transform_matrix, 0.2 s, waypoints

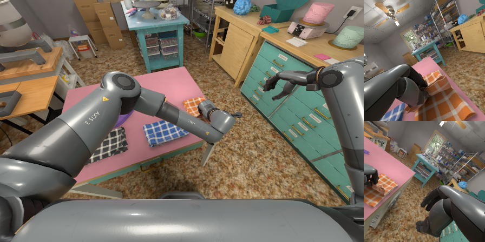R 532 -393 338, 13 9 -99, 94 29 15, 35, tips 17 21 123, 26 72 125, 6 73 125, -15 73 121. L 550 -135 184, 36 -2 -93, -87 -38 -32, 0, tips 16 -45 121, 24 -56 124, 6 -56 124, -13 -51 121. Base. Head 0 54. Camera 123 0 696, 58 0 -81, 0 -100 0
right matrix: -0.302 0.944 0.131 0.532 0.952 0.293 0.088 -0.393 0.045 0.151 -0.987 0.338; gripper: 0.035; thumb: 0.017 0.021 0.123; index: 0.026 0.072 0.125; middle: 0.006 0.073 0.125; ring: -0.015 0.073 0.121
left matrix: 0.346 -0.868 0.355 0.550 -0.926 -0.377 -0.020 -0.135 0.152 -0.322 -0.934 0.184; gripper: 0.000; thumb: 0.016 -0.045 0.121; index: 0.024 -0.056 0.124; middle: 0.006 -0.056 0.124; ring: -0.013 -0.051 0.121
base: 0.000 0.000 0.000
head: -0.001 0.949

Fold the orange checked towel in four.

right matrix: -0.312 0.942 0.128 0.532 0.949 0.302 0.089 -0.392 0.045 0.149 -0.988 0.338; gripper: 0.036; index: 0.026 0.073 0.124; ring: -0.015 0.072 0.121
left matrix: 0.347 -0.848 0.401 0.541 -0.926 -0.377 0.005 -0.139 0.147 -0.373 -0.916 0.174; thumb: 0.022 -0.070 0.107; index: 0.022 -0.037 0.115; middle: 0.006 -0.048 0.120
base: 0.000 0.000 0.001
head: -0.001 0.946
